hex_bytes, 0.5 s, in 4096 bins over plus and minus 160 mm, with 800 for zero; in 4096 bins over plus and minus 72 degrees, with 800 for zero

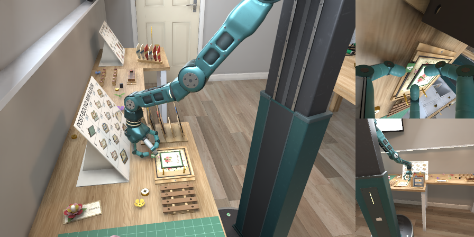R -90 689 866, 54 84 -5, 84 -54 3, 39, tips 0 -28 136, 24 14 136, -24 14 136. Base. Camera 709, 1 52 86, 100 -1 0

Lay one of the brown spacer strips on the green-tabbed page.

7788647118168197C29CC80077F86087D852873780840873800800800
